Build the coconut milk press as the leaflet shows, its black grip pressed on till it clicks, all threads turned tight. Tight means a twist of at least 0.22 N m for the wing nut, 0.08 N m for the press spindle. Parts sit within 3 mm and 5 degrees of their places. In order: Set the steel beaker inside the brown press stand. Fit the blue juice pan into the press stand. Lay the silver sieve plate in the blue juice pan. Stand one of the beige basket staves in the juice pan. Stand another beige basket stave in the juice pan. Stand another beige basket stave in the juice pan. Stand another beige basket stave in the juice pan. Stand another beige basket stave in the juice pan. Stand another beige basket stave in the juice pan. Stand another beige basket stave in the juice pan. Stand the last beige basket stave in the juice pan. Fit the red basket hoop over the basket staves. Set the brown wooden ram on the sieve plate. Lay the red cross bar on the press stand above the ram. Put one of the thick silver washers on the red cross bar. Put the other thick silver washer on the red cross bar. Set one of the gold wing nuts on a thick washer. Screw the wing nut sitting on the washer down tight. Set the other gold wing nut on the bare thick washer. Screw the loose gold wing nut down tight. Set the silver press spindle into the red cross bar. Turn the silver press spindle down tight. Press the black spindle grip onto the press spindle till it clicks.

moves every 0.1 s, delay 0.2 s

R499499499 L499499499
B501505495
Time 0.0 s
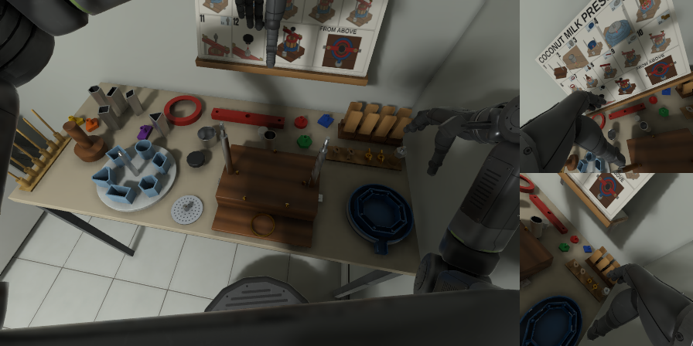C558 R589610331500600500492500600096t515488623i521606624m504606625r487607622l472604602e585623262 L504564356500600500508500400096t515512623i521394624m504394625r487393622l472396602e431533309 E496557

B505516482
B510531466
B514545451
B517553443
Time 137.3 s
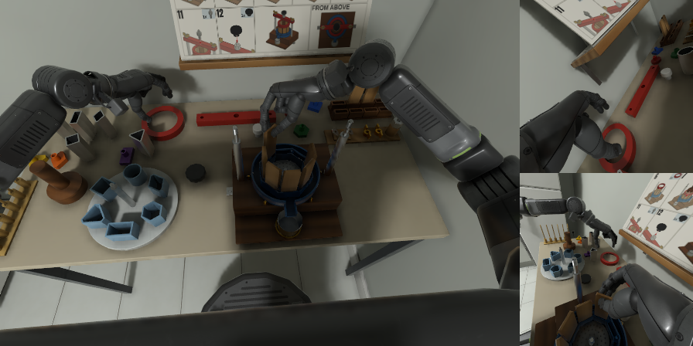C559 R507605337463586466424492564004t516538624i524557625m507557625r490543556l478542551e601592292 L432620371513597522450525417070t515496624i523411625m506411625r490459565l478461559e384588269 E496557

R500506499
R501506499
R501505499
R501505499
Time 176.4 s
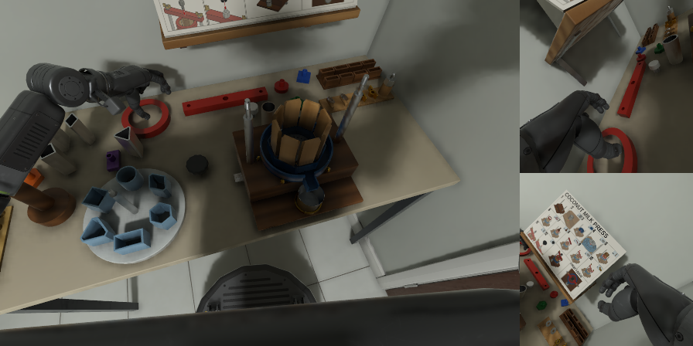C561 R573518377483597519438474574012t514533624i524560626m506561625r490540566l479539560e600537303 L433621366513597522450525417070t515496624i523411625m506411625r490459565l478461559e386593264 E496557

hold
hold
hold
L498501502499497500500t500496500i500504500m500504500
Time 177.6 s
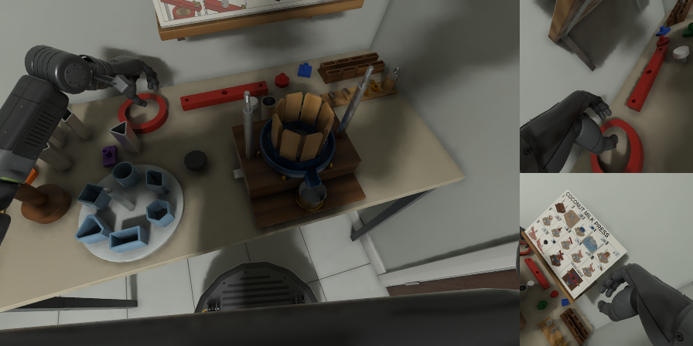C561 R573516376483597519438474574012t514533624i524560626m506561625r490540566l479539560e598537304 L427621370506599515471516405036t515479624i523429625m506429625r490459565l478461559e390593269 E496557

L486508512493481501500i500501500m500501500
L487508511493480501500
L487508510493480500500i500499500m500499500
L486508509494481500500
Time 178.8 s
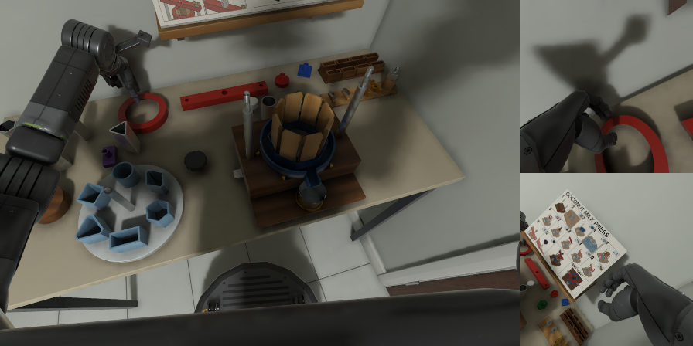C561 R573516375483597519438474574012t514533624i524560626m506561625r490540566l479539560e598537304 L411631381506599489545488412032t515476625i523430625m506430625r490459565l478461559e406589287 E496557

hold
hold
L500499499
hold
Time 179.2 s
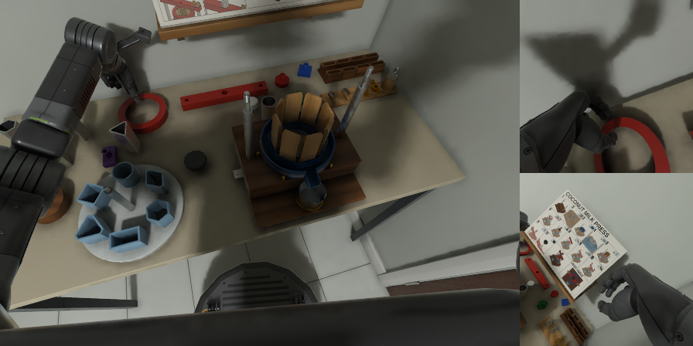C561 R573516375483597519438474574012t514533624i524560626m506561625r490540566l479539560e598537304 L410632382507599488551486415032t515476625i523430625m506430625r490459565l478461559e408588288 E496557

L500502499
L500508499
L500512498
L500512498
L499508499
hold
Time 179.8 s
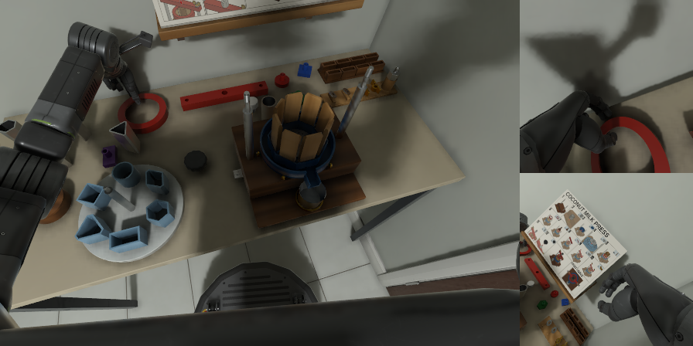C561 R573516375483597519438474574012t514533624i524560626m506561625r490540566l479539560e598537304 L410635382507599488551486415032t515476625i523430625m506430625r490459565l478461559e408589288 E496557

hold
hold
Lt500495500i500504500m500505500
hold
Lt500495500i500504500m500505500
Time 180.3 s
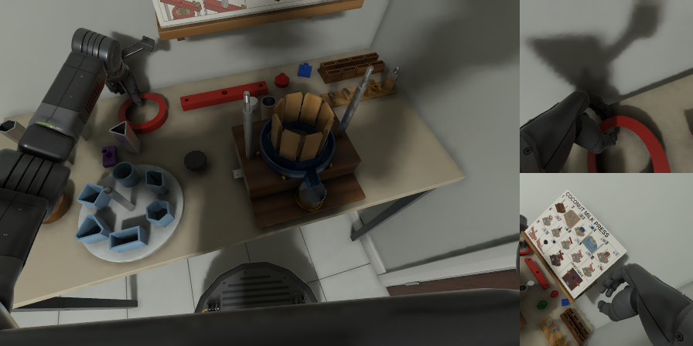C561 R573516375483597519438474574012t514533624i524560626m506561625r490540566l479539560e598537304 L410637382507599488551486415031t515476625i523431625m506430625r490459565l478461559e409590288 E496557

Lt500495500i500504500m500505500
Lt500496500i500504500m500505500
Lt500496500i500505500m500505500
Lt500495500i500505500m500501500
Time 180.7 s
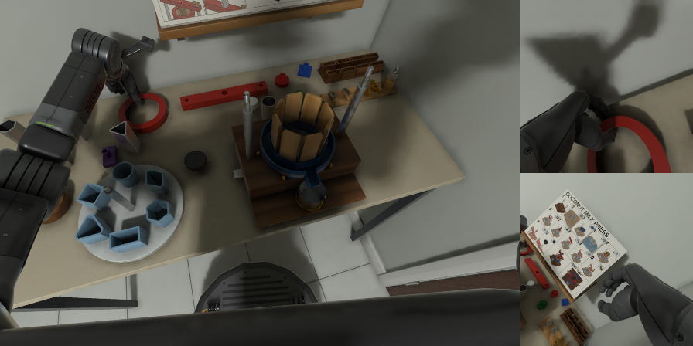C561 R573516375483597519438474574012t514533624i524560626m506561625r490540566l479539560e598537304 L410637382507599488551486415020t515471625i523435625m506436625r490459565l478461559e409590288 E496557

Lt499500500i500505500
Lt500498499i500501500m500502499
Lt500494498i500502499m500504498
Lt501488497i499503499m500506498r500500497l501500498
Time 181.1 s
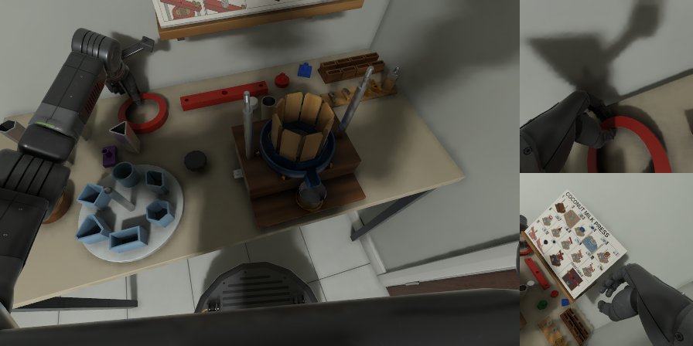C561 R573516375483597519438474574012t514533624i524560626m506561625r490540566l479539560e598537304 L410637382507599488551486415015t515469625i524440626m506438626r490459565l478461559e409590288 E496557

Lt501487496i499505498m500506498
Ll501499497
Lr500500497
Ll500500498
Lr500500497l500500498
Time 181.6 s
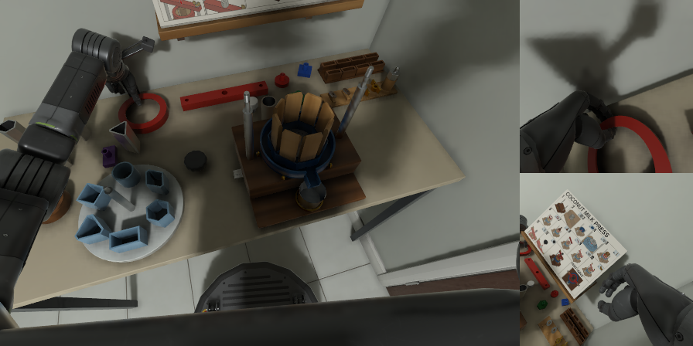C561 R573516375483597519438474574012t514533624i524560626m506561625r490540566l479539560e598537304 L410637382507599488551486415012t515467624i524440625m506440625r490459563l479460557e409590288 E496557

L500499499
L500498499r500500497l500499498
L500490499
L500480498
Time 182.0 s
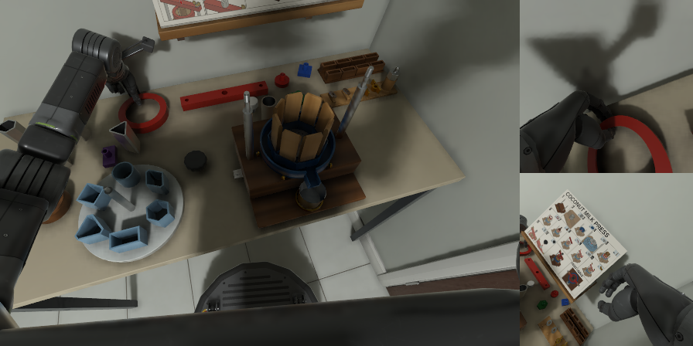C561 R573516375483597519438474574012t514533624i524560626m506561625r490540566l479539560e598537304 L410637382507599488551486415012t515467624i524440625m506440625r491460560l479460554e409590288 E496557

L501467497500501500500t501489497r499499498l500499498
L504458495500502499500
L509452490500505499500e488487500
L513449485501506498500r500498499
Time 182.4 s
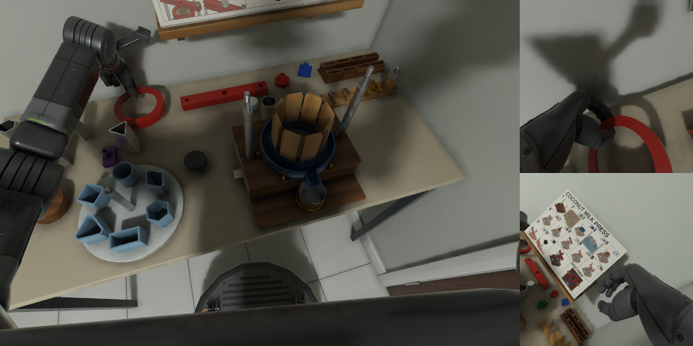C561 R573516375483597519438474574012t514533624i524560626m506561625r490540566l479539560e598537304 L411629381507599488551486415012t515467624i524440625m506440625r490459557l478459552e407589288 E496557

L518448479501507498500
L521447476501508498500
L525449474501509498500
L528450472501509498500
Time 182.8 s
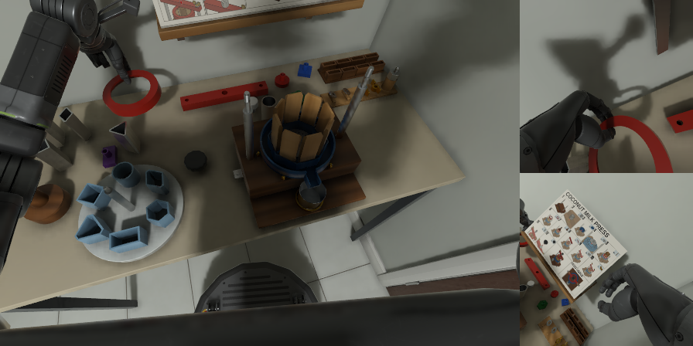C561 R573516375483597519438474574012t514533624i524560626m506561625r490540566l479539560e598537304 L416610375508599490543487411012t516467624i524440625m506440625r490457556l478458551e402585286 E496557

L532452472501509497500
L534454473501509497500
L538456474501509498500e504487510
L542458476502509498500e501478511
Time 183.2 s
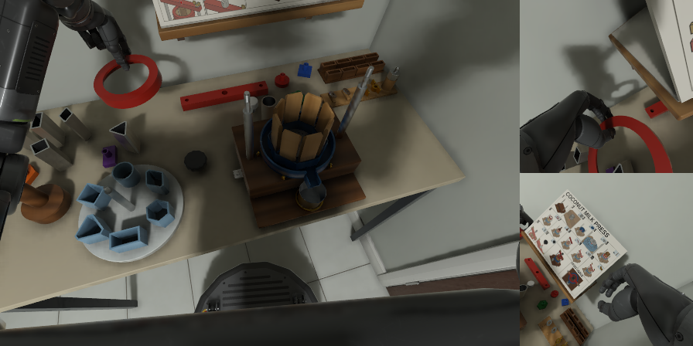C561 R573516375483597519438474574012t514533624i524560626m506561625r490540566l479539560e598537304 L428591365509599491532489406012t516467624i524440625m506440625r490457556l478458551e400582286 E496557

L544463478501509498500e498470511
L545466481501508498500e497463511
L545471485501507499500e501461513
L545476490501507499500e505461513
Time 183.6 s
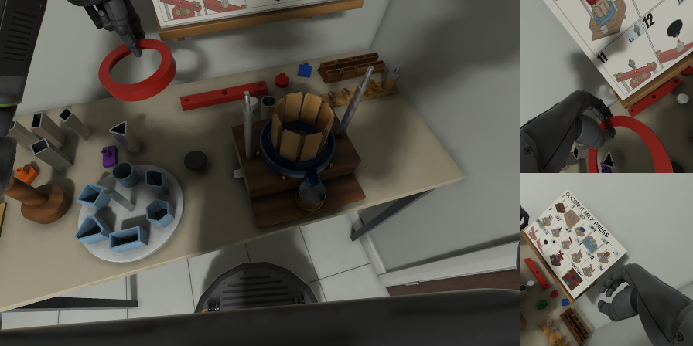C561 R573516375483597519438474574012t514533624i524560626m506561625r490540566l479539560e598537304 L444576356510599492520491402012t516467624i524440625m506440625r490457556l478458551e400575290 E496557

L550480494500507499500e512460515
L555482497499507499500e522460518
L560486500499506500500e534470521
L561490503499506501500e542481521
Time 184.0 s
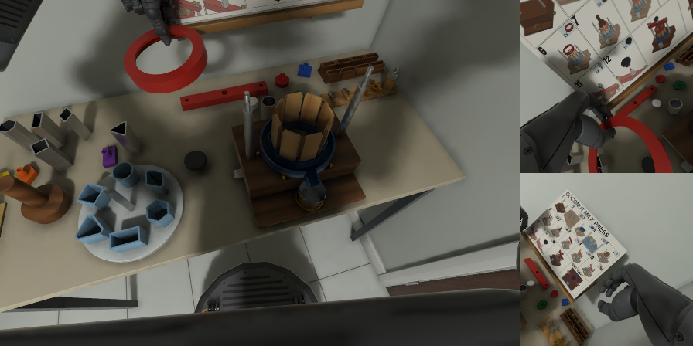C561 R573516375483597519438474574012t514533624i524560626m506561625r490540566l479539560e598537304 L463567353509599493511492401012t516467624i524440625m506440625r490457556l478458551e401559295 E496557

L561496504499506501500e548489520
L560501503499506501500e546490516
L556506500499505501500e539485511
L551510497499505501500e533477507
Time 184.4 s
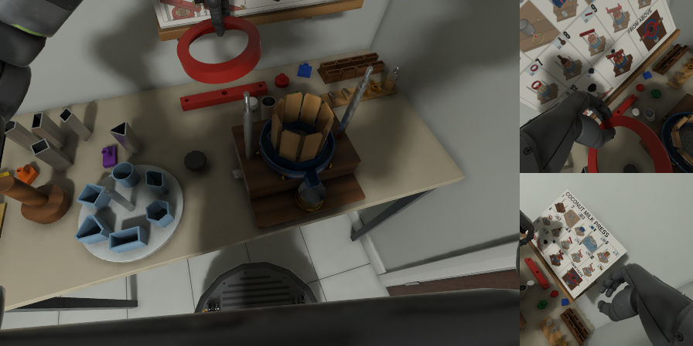C561 R573516375483597519438474574012t514533624i524560626m506561625r490540566l479539560e598537304 L486565354507599490503490401012t516467624i524440625m506440625r490457556l478458551e417550303 E496557

L546514494499505502500e531485505
L543518490499505502500e533498505
L542525485499506502500e532510504
L540530482499506502500e530514503
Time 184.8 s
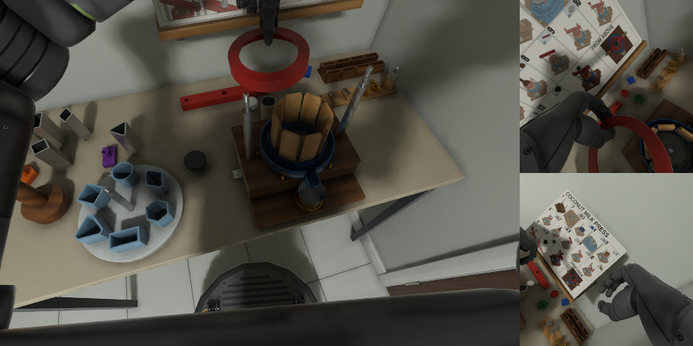C561 R573516375483597519438474574012t514533624i524560626m506561625r490540566l479539560e597537304 L507570353504599488496488401012t516467624i524440625m506440625r490457556l478458551e431543307 E496557

L533533482500506502500e522516501
L525533484500505501500e517517501
R498498498 L514525489500504500500
L505519493500502500500
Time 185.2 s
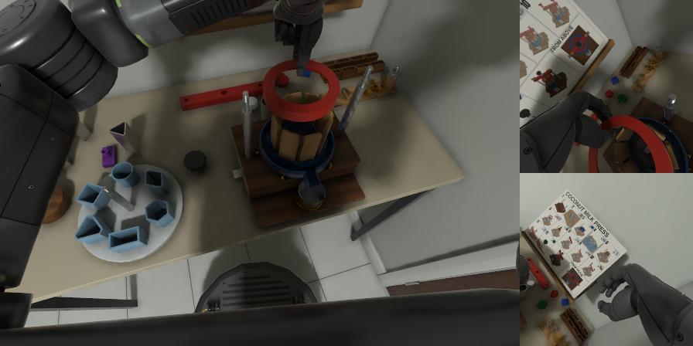C561 R573516375483597519438474574012t514533624i524560626m506561625r490540566l479539560e597537304 L521582347499599488488488401012t516467624i524440625m506440625r490457556l478458551e442548308 E496557

L500508498
hold
L499499499
hold
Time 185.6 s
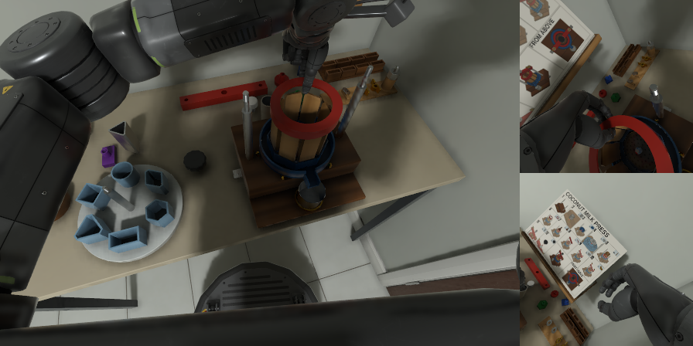C561 R573516375483597519438474574012t514533624i524560626m506561625r490540566l479539560e597536304 L524589345499599488486488402012t516467624i524440625m506440625r490457556l478458551e444552308 E496557

hold
hold
hold
L497498499
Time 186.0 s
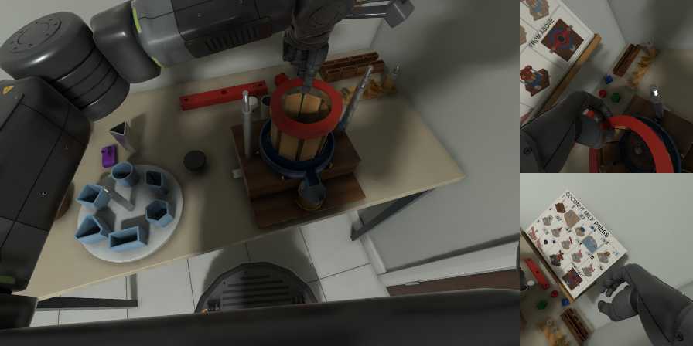C561 R573516375483597519438474574012t514533624i524560626m506561625r490540566l479539560e597536304 L524589345499599488486488402012t516467624i524440625m506440625r490457556l478458551e444552308 E496557

hold
hold
L499498498
hold
hold
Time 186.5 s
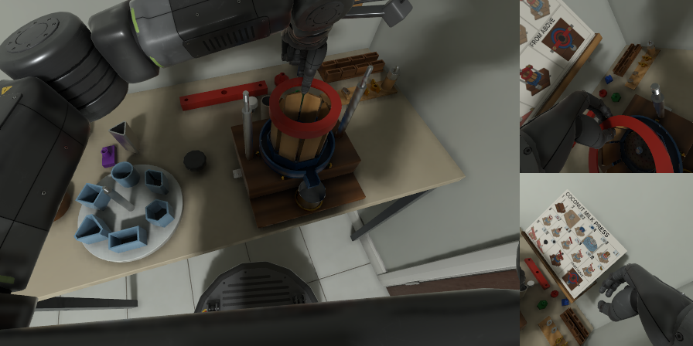C561 R573516375483597519438474574012t514533624i524560626m506561625r490540566l479539560e597536304 L523589345499599488486488402012t516467624i524440625m506440625r490457556l478458551e444552308 E496557

hold
L499499499499501501500
hold
L500500499500501502500
L500500499500501502500
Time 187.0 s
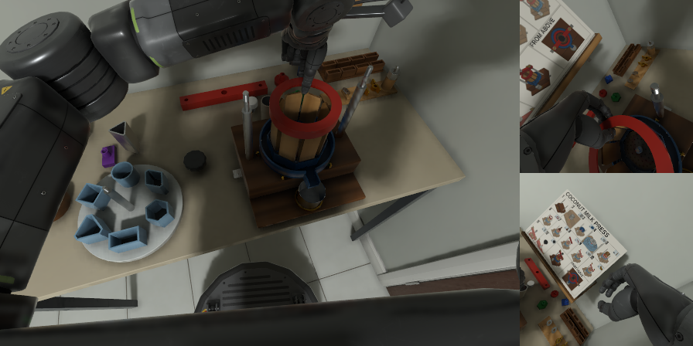C561 R573516375483597519438474574012t514533624i524560626m506561625r490540566l479539560e597536304 L523589345499599488486488402012t516467624i524440625m506440625r490457556l478458551e444552308 E496557

L500500499500502502500e503493500
L500500499e501491500
L499502499e500491500
L499504499e500496500
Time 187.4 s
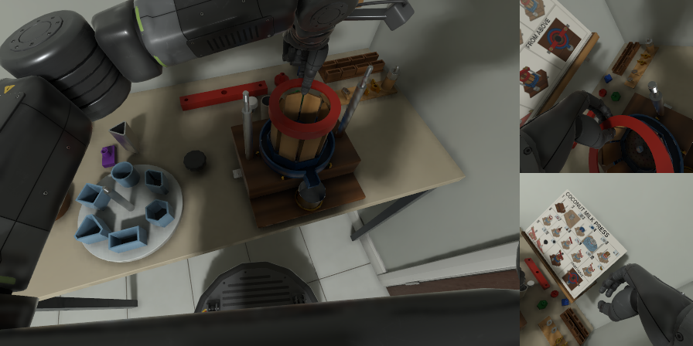C561 R573516375483597519438474574012t514533624i524560626m506561625r490540566l479539560e597537304 L524589345496599487484487402012t516467624i524440625m506440625r490457556l478458551e445551308 E496557

L499505499
L499505499
L499505499
L499504499
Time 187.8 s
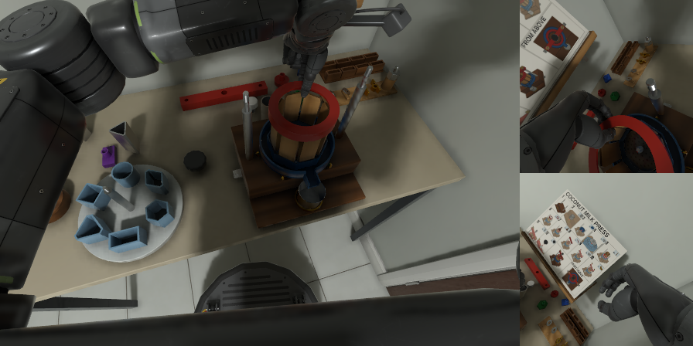C561 R573516375483597519438474574012t514533624i524560626m506561625r490540566l479539560e597537304 L524591345495599488484487402012t516467624i524440625m506440625r490457556l478458551e444549308 E496557

L499504499
L499504499
L499505499
L499498499t500490497i499506498m499507497
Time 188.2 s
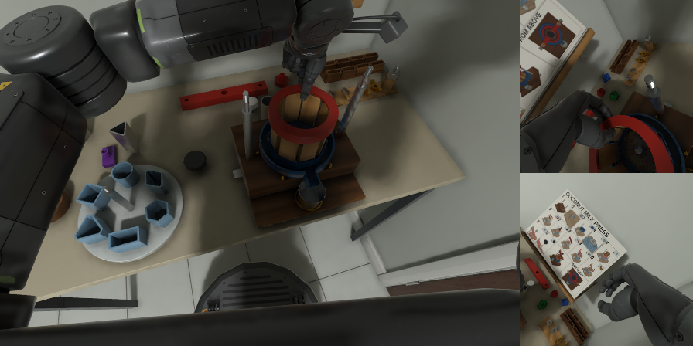C561 R573516375483597519438474574012t514533624i524560626m506561625r490540566l479539560e597537304 L524594345496599488484487402012t516467624i524440625m506440625r490457556l478458551e444551308 E496557

L499496498
hold
hold
hold
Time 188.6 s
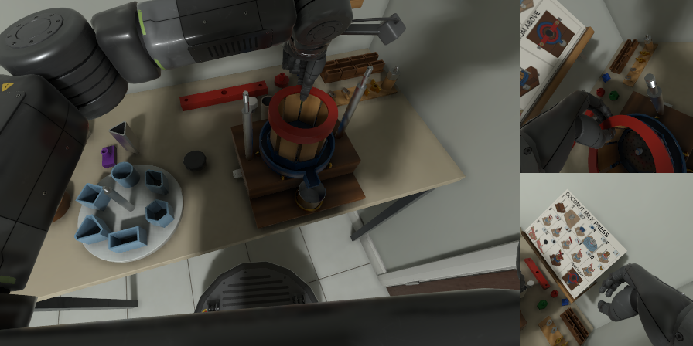C561 R573516375483597519438474574012t514533624i524560626m506561625r490540566l479539560e597537304 L524594345496599488484487402012t516466624i524440625m506440625r490457556l478458551e444551308 E496557

hold
hold
hold
hold
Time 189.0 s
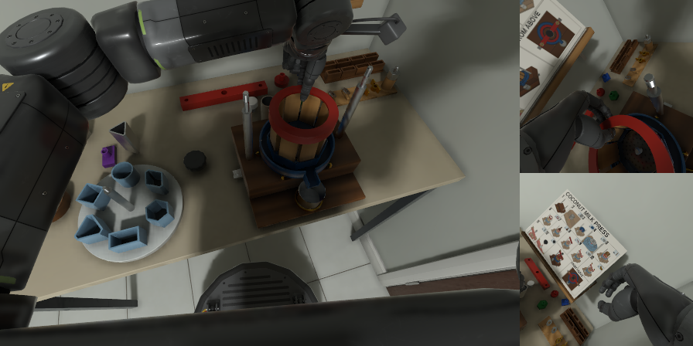C561 R573516375483597519438474574012t514533624i524560626m506561625r490540566l479539560e597537304 L524594345496599488484487402012t516467624i523440625m506440625r490457556l478458551e444551308 E496557

hold
hold
hold
hold
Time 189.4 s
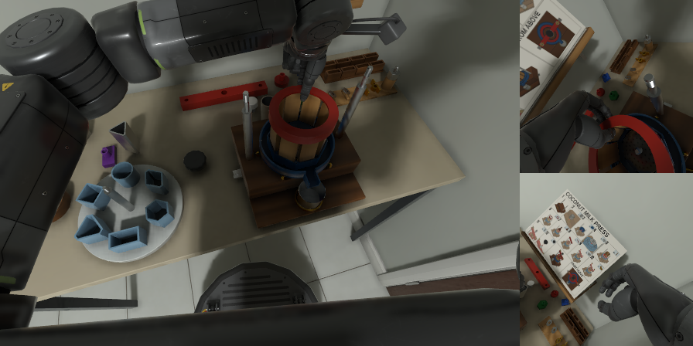C561 R573516375483597519438474574012t514533624i524560626m506561625r490540566l479539560e597537304 L524594345496599488484487402012t516467624i523440625m506440625r490457556l478458551e444551308 E496557

L498501498
L498503498
L499505499
L499504499
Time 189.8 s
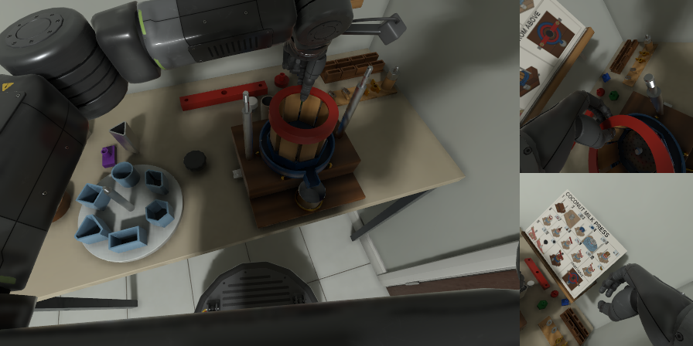C561 R573516375483597519438474574012t514533624i524560626m506561625r490540566l479539560e597537304 L524594345496599488484487402012t516467624i523440625m506440625r490457556l478458551e444551308 E496557

L500503498
hold
L498501498
hold
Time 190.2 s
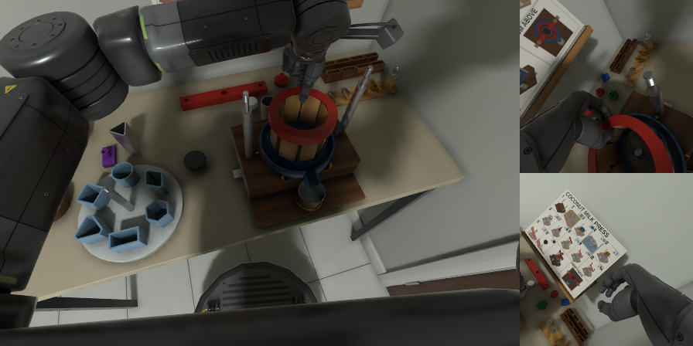C561 R573516375483597519438474574012t514533624i524560626m506561625r490540566l479539560e597537304 L524596345496599488484487402011t515466624i523440625m506441625r490457556l478458551e444552308 E496557

L499498499
hold
L499499499500500500500
hold
hold
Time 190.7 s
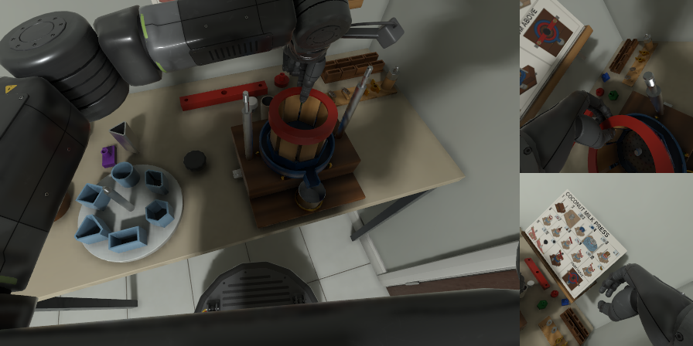C561 R573516375483597519438474574012t514533624i524560626m506561625r490540566l479539560e597537304 L524596345496599488484487402011t515466624i523440625m506441625r490457556l478458551e444552308 E496557

Lt500495498i500503499m500503499
Lt500499500i500501500m500501500
Lt500501500i500499500m500499500
L499499498t500501500i500498500m500498500
Lt500502500i500497500m500497500
Lt500502500i500497500m500497500
Lt500506500i500494500m500494500r500501502l500501501
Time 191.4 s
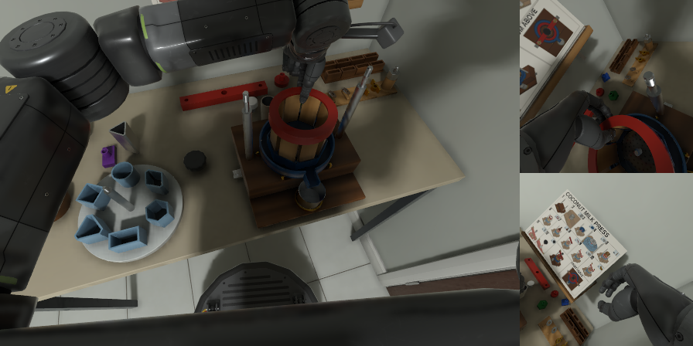C561 R573516375483597519438474574012t514533624i524560626m506561625r490540566l479539560e597537304 L524596345496599488484487402015t515468624i524439625m506439625r490457556l478458551e444552308 E496557

Lr500502506l501502505
Lm500496500r500501505l500501503
Lr500501503l501502504
Lr500500502l501502503
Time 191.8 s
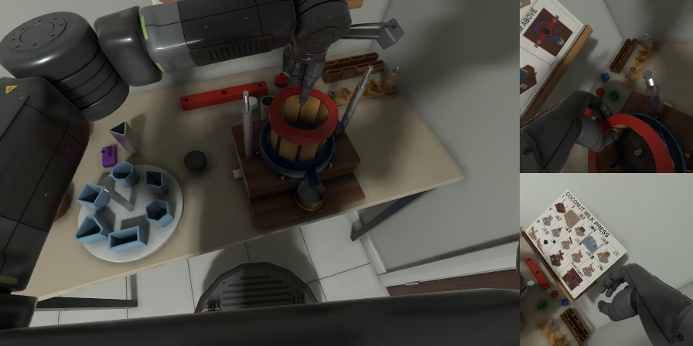C561 R573516375483597519438474574012t514533624i524560626m506561625r490540566l479539560e597537304 L524596345496599488484487402025t515473624i524433625m506434625r490458558l478459553e444552308 E496557

Lr500500502
Lr500500502l500500502
Lr500500502
Lr500500502l500500501
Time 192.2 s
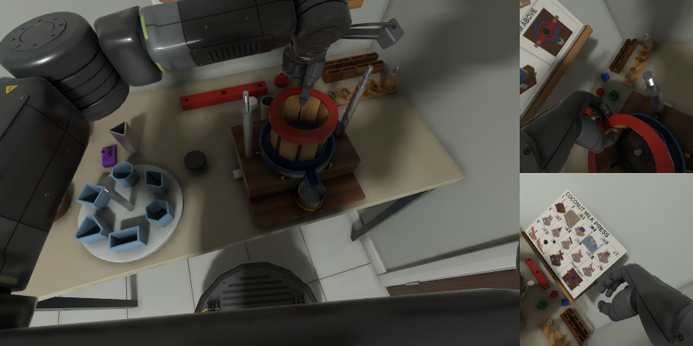C561 R573516375483597519438474574012t514533624i524560626m506561625r490540566l479539560e597537304 L524596345496599488484487402028t515474624i524432625m506432625r490459563l479462558e444552308 E496557

L499498499r500500502l500500501
L499492499
L498486498r500501501
L498481497
L498481495t500503500i500497500m500497500
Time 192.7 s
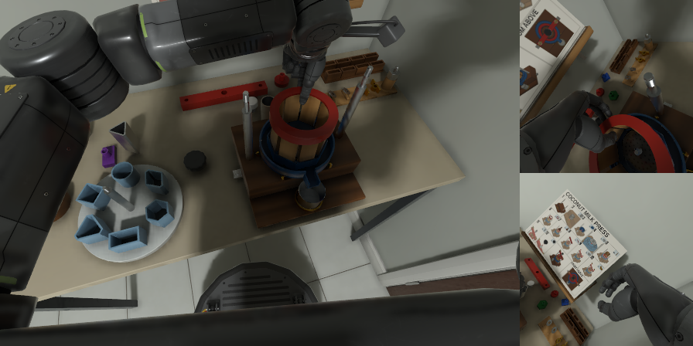C561 R573516375483597519438474574012t514533624i524560626m506561625r490540566l479539560e597537304 L524594345496599488484487402028t515474624i524432625m506432625r490459565l478461559e444552308 E496557

L498485493501500500500t500508500i500492500m500491500
L498493490502500499500t500514500i500487500m500486500
L498497489503500499500t500517500i500484500m500483500
L498499489t500518500i500482500m500483500
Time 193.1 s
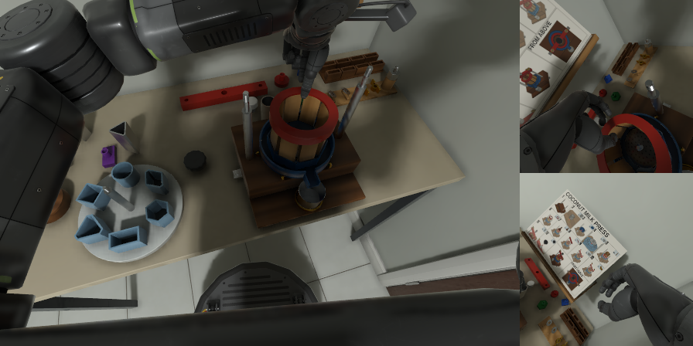C561 R573516375483597519438474574012t514533624i524560626m506561625r490540566l479539560e597537304 L523588343496599488484488402038t515479624i524427625m506426625r490460566l478461559e444548308 E496557

L498499489502500499500t500518500i500483500m500483500
L498499489502500499500t500516500i500485500m500485500
L497499489503500499500
L497499489i500495500
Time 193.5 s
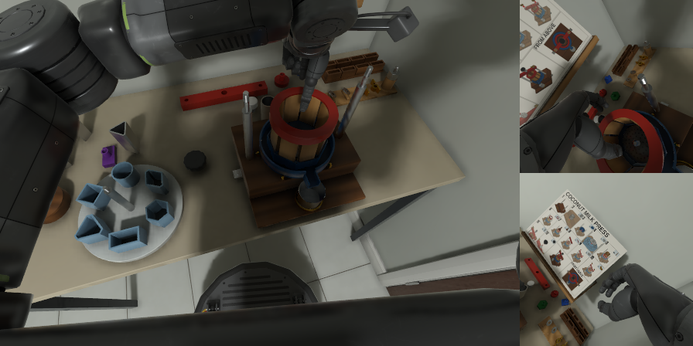C561 R573516375483597519438474574012t514533624i524560626m506561625r490540566l479539560e597537304 L523588340497600492483491402082t515501625i524405625m506405625r490460566l478461559e442549308 E496557

L498499488502500499500
L498499488502500499500
L498499488503500499500e497497500
L498499489
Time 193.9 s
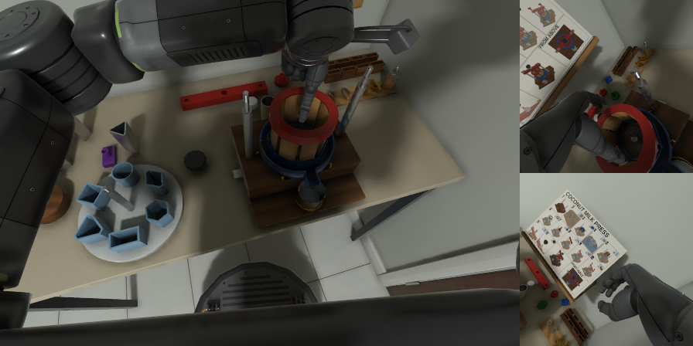C561 R573516375483597519438474574012t514533624i524560626m506561625r490540566l479539560e597537304 L523588336498600495483495402096t515509624i524397625m506398625r490460566l478461559e440549308 E496557

L498499489502500499500
L498499490502500499500
L498501492
L498502495501500500500
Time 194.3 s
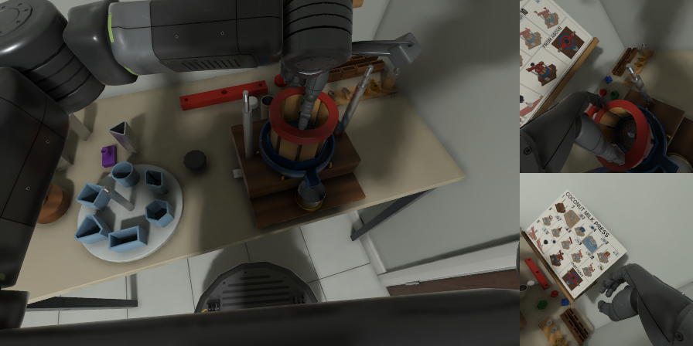C561 R573516375483597519438474574012t514533624i524560626m506561625r490540566l479539560e597536304 L522588332500600498483498401096t515509624i524397625m506398625r490460566l478461559e439548308 E496557

hold
hold
hold
hold
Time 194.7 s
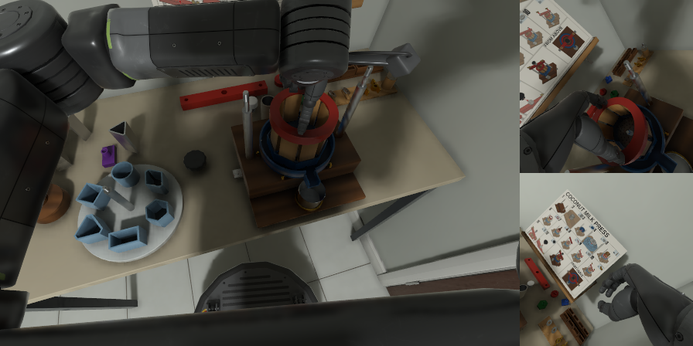C561 R573516375483597519438474574012t514533624i524560626m506561625r490540566l479539560e597536304 L522589330500600499483499401096t515509624i524397625m506398625r490460566l478461559e438549308 E496557

hold
L500499499
hold
L500499499
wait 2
L499501499
L499504499501500500500
L499505499
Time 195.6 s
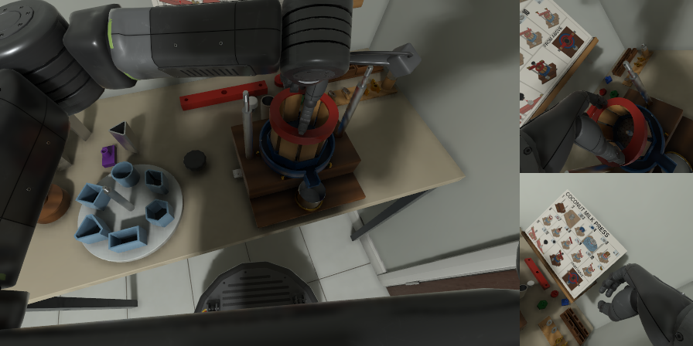C561 R573516375483597519438474574012t514533624i524560626m506561625r490540566l479539560e597536304 L522589331500600499483499401096t515509624i524397625m506398625r490460566l478461559e439549308 E496557

L498505499
L498505499
L498506499m501500500
hold
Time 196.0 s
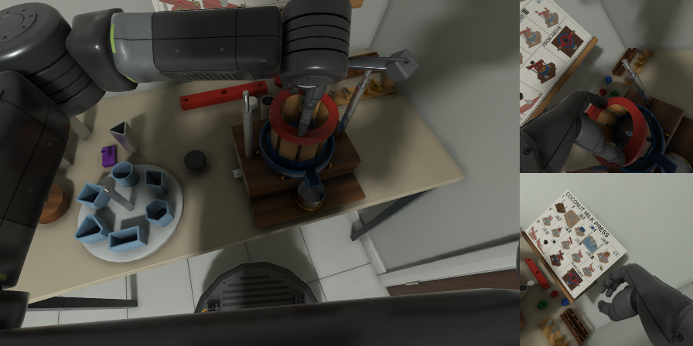C561 R573516375483597519438474574012t514533624i524560626m506561625r490540566l479539560e597536304 L522590331500600500483500401096t515509624i524397625m506398625r490460566l478461559e439550308 E496557

L498505499499500500500
hold
Lm500499501
L499505498
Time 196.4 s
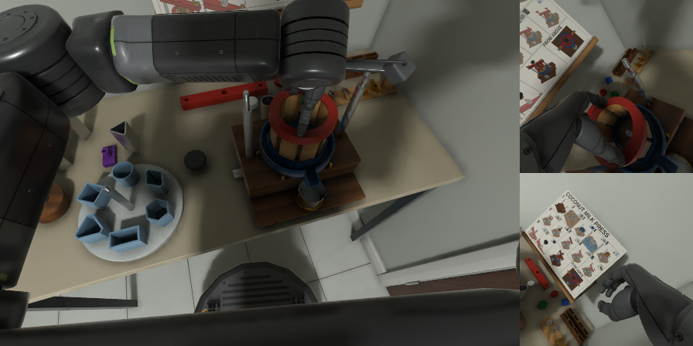C561 R573516376483597519438474574012t514533624i524560626m506561625r490540566l479539560e597537304 L522591331500600501483501401096t515509624i524397625m507398624r490460566l478461559e438550308 E496557

Lt501498501m500499502 E508495
E531480
E560462
E581450
E580450
E557464
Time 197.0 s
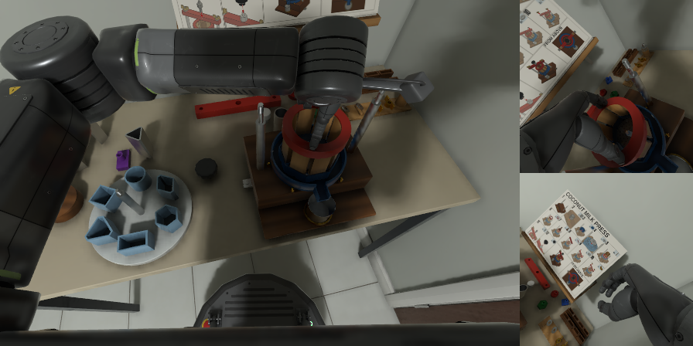C558 R587517367485597521446474580012t514533624i524560626m506561625r490540566l479539560e604538294 L532592328500600501474501403096t515508624i524397625m506398626r490460566l478461559e446551313 E501554

Lt502499500
hold
Lt501500500
hold
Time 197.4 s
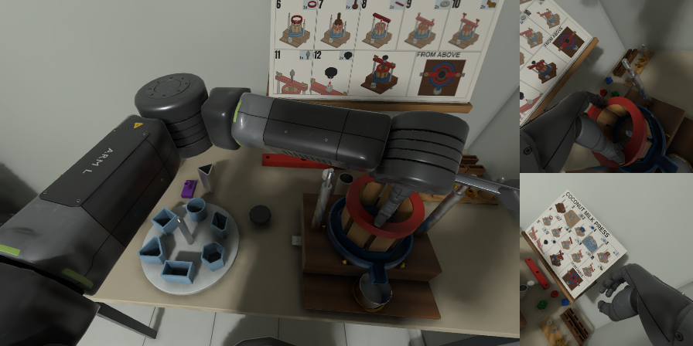C548 R621521336491597524469474592012t514533624i524560626m506561625r490540566l479539560e618541261 L557595313501600502449502414096t515508624i524397625m506398626r490460566l478461559e471555322 E517544

Lm500499500
hold
Lt500499500
Lt500499500e499489500
